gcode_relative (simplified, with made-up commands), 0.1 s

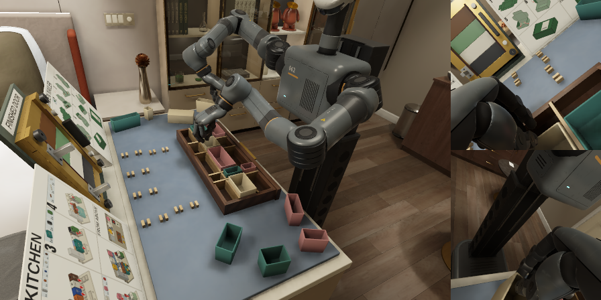R 333 -258 140, -2 1 -100, -75 66 2, 0, tips 17 40 123, 24 55 124, 6 54 124, -14 42 57. L 479 -72 104, 2 0 -100, -100 3 -2, 4, tips 17 -36 124, 24 -56 125, 6 -56 124, -14 -43 57. Base. Camera 826 705 632, -41 -72 -56, -89 45 7

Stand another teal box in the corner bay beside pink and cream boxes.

T1 G91 G1 X14.7 Y11.1 Z-0.1 A0.2 B-0.4 C-3.7 S0.0
T2 G91 G1 X6.3 Y20.7 Z2.4 A0.1 B-0.1 C-2.4 S15.7
T2 M100 (ring) 0.0 0.0 1.0
